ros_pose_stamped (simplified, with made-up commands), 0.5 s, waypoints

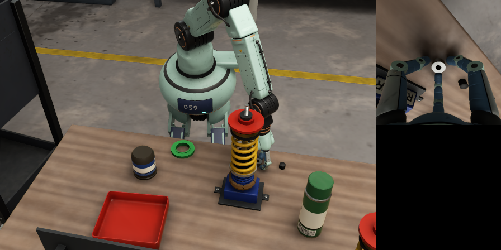R 346 245 14, 0 0 -100, -4 100 0, 38, tips 0 -28 146, 23 13 146, -23 13 146. Base. Camera 1410 129 1097, -75 -9 -65, -8 100 -4
pose: {position: {x: 0.3461, y: 0.2447, z: 0.0140}, orientation: {x: 0.022, y: -1.000, z: 0.001, w: 0.002}}
gripper: {position: 0.0377}
thumb: {thumb_x: 0.0000, thumb_y: -0.0276, thumb_z: 0.1462}
index: {index_x: 0.0231, index_y: 0.0134, index_z: 0.1460}
middle: {middle_x: -0.0226, middle_y: 0.0132, middle_z: 0.1459}
base: {forward: 0.0000, left: 0.0000, turn_left: 0.000}

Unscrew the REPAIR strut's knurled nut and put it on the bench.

pose: {position: {x: 0.3461, y: 0.2447, z: 0.0140}, orientation: {x: 0.022, y: -1.000, z: 0.002, w: 0.002}}
gripper: {position: 0.0195}
thumb: {thumb_x: 0.0000, thumb_y: -0.0182, thumb_z: 0.1422}
index: {index_x: 0.0108, index_y: 0.0067, index_z: 0.1400}
middle: {middle_x: -0.0111, middle_y: 0.0064, middle_z: 0.1398}
